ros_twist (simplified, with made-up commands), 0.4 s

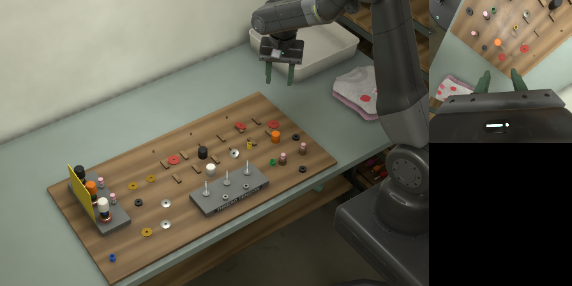R 531 27 967, -1 0 -100, 69 73 0, 46. Base. Camera -524 936 2091, 59 -39 -70, -55 -83 0

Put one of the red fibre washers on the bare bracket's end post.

twist: {linear: {x: 0.023, y: 0.003, z: -0.227}, angular: {x: 0.00, y: 0.00, z: -1.00}}
gripper: {position: 0.046}
cmd_vel: {linear: {x: 0.000, y: 0.000}, angular: {z: 0.000}}
